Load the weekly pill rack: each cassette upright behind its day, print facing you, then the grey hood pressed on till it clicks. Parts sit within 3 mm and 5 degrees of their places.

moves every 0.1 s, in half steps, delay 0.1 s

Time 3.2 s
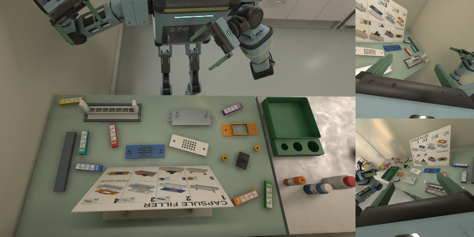C566 R429614377564536432423527442110e380668437 L523626368422531446437458566110e608673397

hold
R504506497497496505500 L511500492501500496500
R511516492492492512500 L530500479505500487500
R516524487484484524500 L552498467509500476500
R519530484475474536500 L570496455512502467500
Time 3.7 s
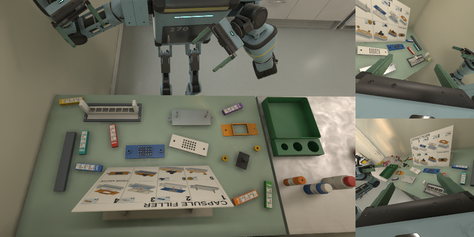C566 R430617375565538434425515435110e381669437 L529625364426541447433462564110e613667396

R519532484468468543500 L574496454513504465500
R519532484467466546500 L568498461512504467500
R521534483467464546500 L549498471509502476500
R521534483466462544500 L531498481505500487500
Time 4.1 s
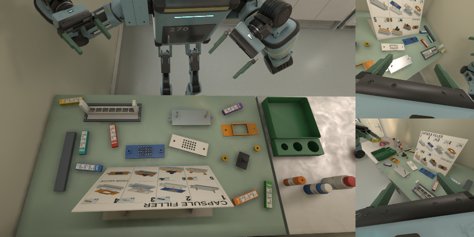C566 R435625372568545441447475419110e382670435 L543625356436561453428473563110e620655395

R519532484466462542500 L514498491
R520532486464460542500 L505500497
R520532486463458540500
R519532484463458538500
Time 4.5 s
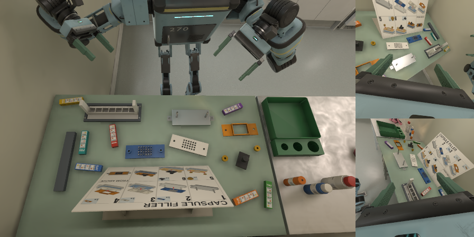C566 R439631369569551449480445419110e382670433 L545625355438563454427474563110e621654395

R519534484463458536500
R521534483465456536500
R521532485464454534500
R520532486462454532500
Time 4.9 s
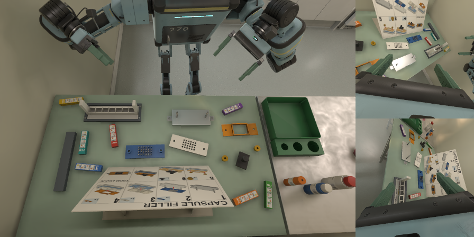C566 R444639365571557459528424442110e383669430 L545625355438563454427474563110e621654395

R519532484463454530500e498494490
R519532484465454528500e498490490
R516528487466458525500
R514522489472464520500
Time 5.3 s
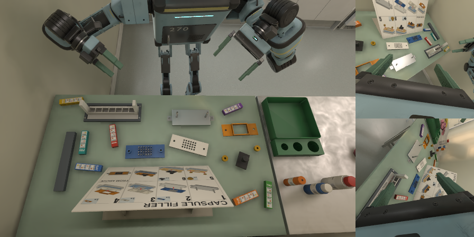C566 R447646362571561466556421474110e383668428 L545625355438563454427474563110e620654395

R512520491482476514500
R509516492491488506500
R505510495
R504504497498500500500
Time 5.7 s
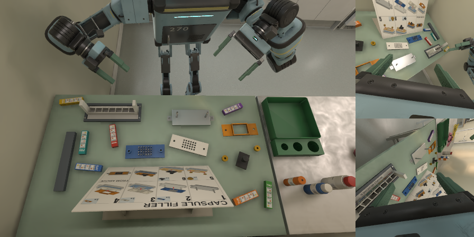C566 R450650360571564470565424493110e383668426 L545625355438563454427474563110e621654395

hold
R500500500500500500500
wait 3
B501502497
B503507488
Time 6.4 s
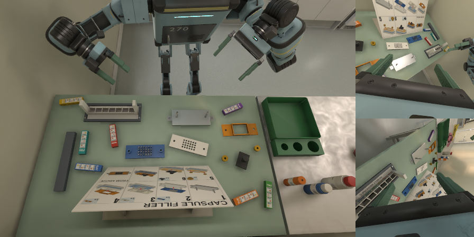C566 R450650360571564470565424493110e383668426 L545625355438563454427474563110e621654395

B505513475
B508519464
B511525454
B513529446
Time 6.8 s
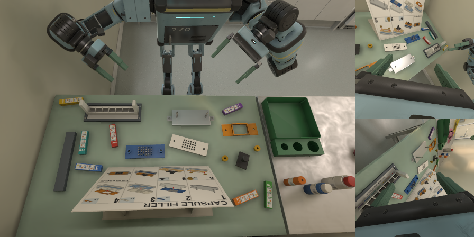C566 R447650363569563465564424489110e386668433 L542625352435563458431474568110e620654386

B514531441
B515533439
B515533438
B514532440
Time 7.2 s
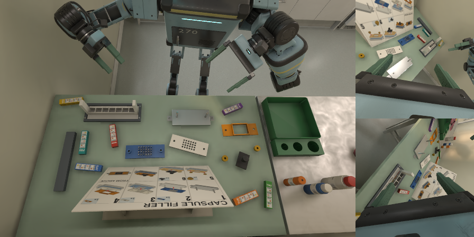C566 R443650372562563453561424478110e395668452 L535625344428563470444474579110e618654365

B513529445
B511525453
B509520462
B506515472
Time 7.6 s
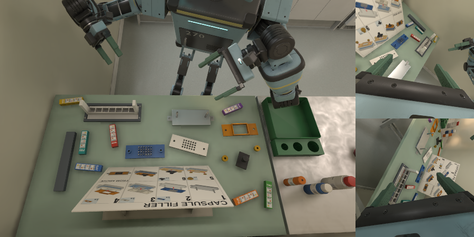C566 R441650381553564444557424468110e407668469 L527625338424563483458474587110e611654345

B503508484
hold
hold
hold
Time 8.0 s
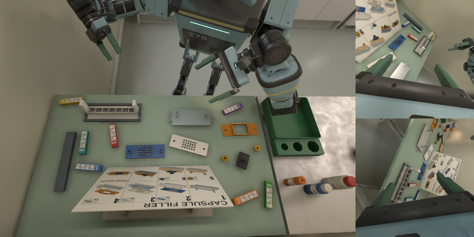C566 R441650385550564441555424464110e411668474 L524625337423563487463474589110e608654338

hold
hold
L517510515498500492500e522486497
L537518533498500480500e544464495
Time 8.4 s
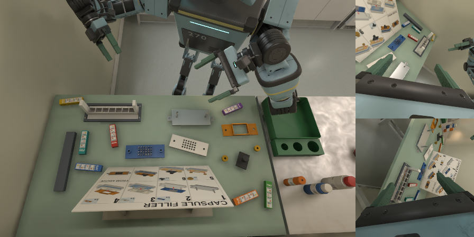C566 R440650385550564441555424465110e411668474 L524625337424563487463474589110e610653339

L561518557497502466500e556430493
L578520572497504456500e565400497
L586544562499504455500e588408510
L591570543500502459460e592444522
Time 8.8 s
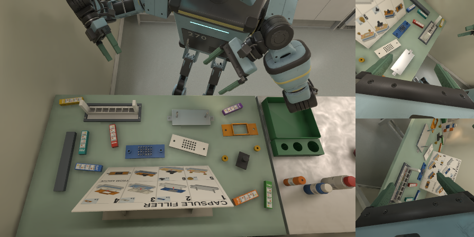C566 R440650385550564441555424465110e411668474 L535629348440579486460485590110e620640338

L586590523501502467460e581500524
L577600508501502475460e573536528
L569606498500502482460
L566606492501502485464
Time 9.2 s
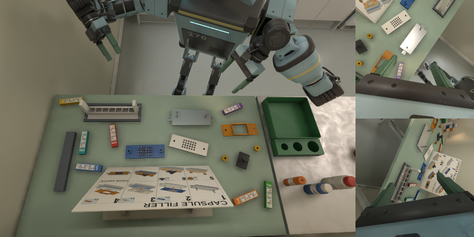C566 R440650385550563441555424465110e411668474 L554647355461591487458495591082e639637343

L563606489501502485500
L556600486500502488500
L547584488498502492500
L536566488499500496500
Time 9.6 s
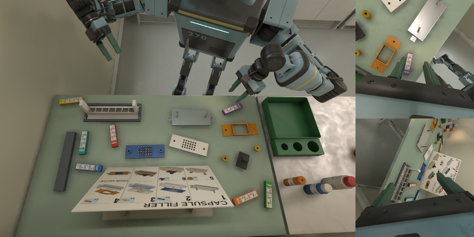C566 R440650385550563441555424465110e411668474 L567671353470595488459499591046e655647354

L525548491
L517534492
L509518496
hold
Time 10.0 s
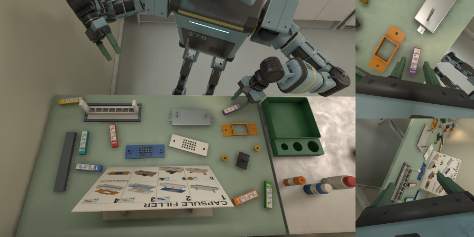C566 R440650385550564441555424465110e411668474 L574683351472595487460500591046e664649363

hold
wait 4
L498500500
hold
hold
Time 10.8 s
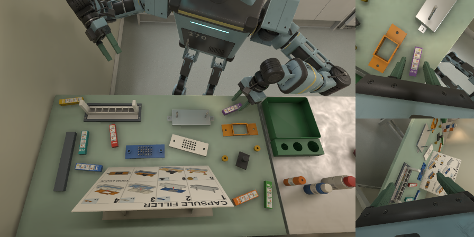C566 R440650385550564441555424465110e411668474 L574683351472595487459500591046e664649363

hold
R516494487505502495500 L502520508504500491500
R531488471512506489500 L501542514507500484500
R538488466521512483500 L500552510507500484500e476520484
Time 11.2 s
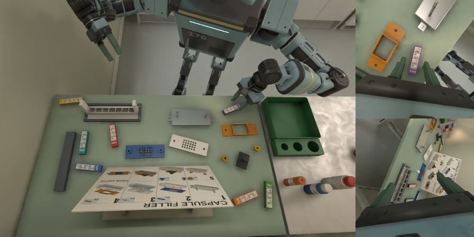C566 R444649382551564443551424460110e409663472 L574687352477597490459500591046e661652361

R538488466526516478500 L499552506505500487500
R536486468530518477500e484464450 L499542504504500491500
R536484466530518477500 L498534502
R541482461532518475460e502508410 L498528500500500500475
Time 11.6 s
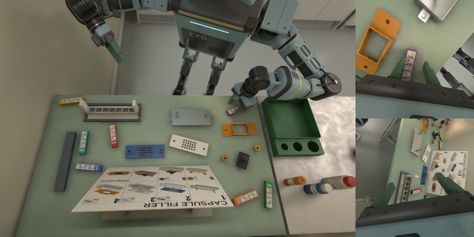C566 R451646376554567449534427440110e405655466 L574695353484598493459500591046e658655359

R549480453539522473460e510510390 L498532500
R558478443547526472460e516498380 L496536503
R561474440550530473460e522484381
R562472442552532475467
